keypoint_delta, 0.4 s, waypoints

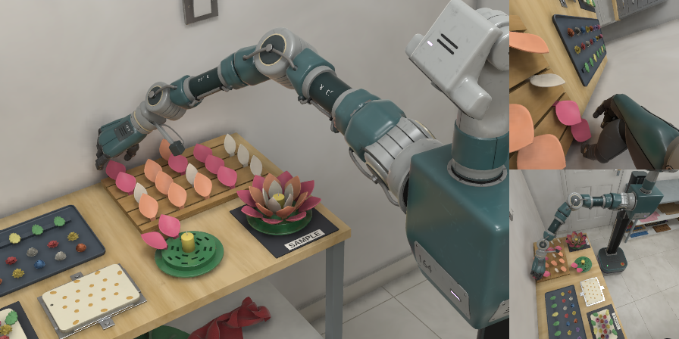R -372 969 1453, -32 82 47, -84 -2 -54, 34, tips 15 13 125, 15 81 126, 7 44 74, -10 40 66, -21 39 59. Base. Camera 1035, -3 57 82, 100 5 0

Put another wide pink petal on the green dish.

R498521502503500503496500498t500500500i500500500m500500500r500500500l500500500 B500500500
